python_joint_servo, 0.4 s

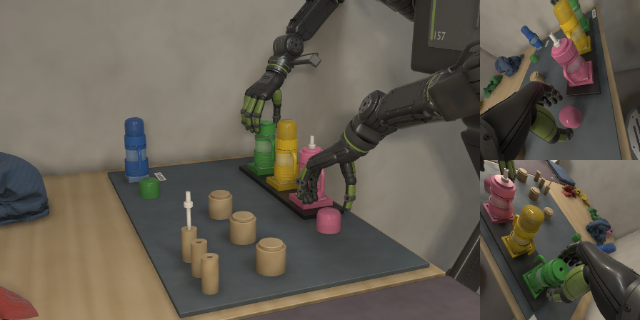R joints 30 105 -69 119 98 -14 -21, 325 -417 142, 2 -2 -100, 89 46 1, 64, tips 15 7 125, 21 86 125, 4 86 126, -12 87 122, -27 85 110. L joints 72 27 -111 113 -148 43 -129, 353 -30 72, 0 0 -100, -50 86 0, 62, tips 15 -8 124, 21 -85 126, 4 -85 126, -13 -86 122, -28 -88 109. Torso joints 459. Base. Camera 903 904 470, -34 -90 -28, -93 36 -1
right.servo_j([0.524, 1.827, -1.202, 2.075, 1.702, -0.242, -0.372])
right.gripper.move(0.064)
right.move_thumb(0.015, 0.007, 0.125)
right.move_index(0.021, 0.086, 0.125)
right.move_middle(0.004, 0.086, 0.126)
right.move_ring(-0.012, 0.087, 0.122)
right.move_little(-0.027, 0.085, 0.110)
left.servo_j([1.252, 0.468, -1.933, 1.980, -2.583, 0.757, -2.243])
left.gripper.move(0.062)
left.move_thumb(0.015, -0.008, 0.124)
left.move_index(0.021, -0.085, 0.126)
left.move_middle(0.004, -0.085, 0.126)
left.move_ring(-0.013, -0.086, 0.122)
left.move_little(-0.028, -0.088, 0.109)
torso.move(0.459)
base.move(0.000, 0.000, 0.000)

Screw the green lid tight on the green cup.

right.servo_j([0.733, 1.774, -1.325, 1.980, 2.105, -0.461, -0.976])
right.move_little(-0.027, 0.087, 0.109)
left.servo_j([1.253, 0.468, -1.932, 1.980, -2.582, 0.757, -2.244])
left.move_thumb(0.015, -0.008, 0.125)
